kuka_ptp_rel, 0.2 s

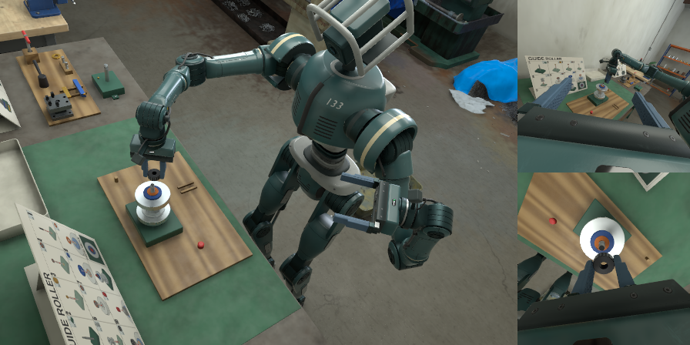R joints 85 21 -75 67 -100 100 -7, 570 -129 212, 0 0 -100, 79 -62 0, 35. L joints 5 39 54 132 -65 83 -15, 328 307 423, 62 -78 -7, -78 -62 6, 110. Torso joints 481. Base. Camera 918 606 1095, -50 -48 -72, -79 59 15

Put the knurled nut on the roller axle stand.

R: PTP_REL {A1 0.04, A2 -0.14, A3 -0.03, A4 -0.24, A5 -0.02, A6 0.15, A7 -0.11}
R: GRIP(0.0)
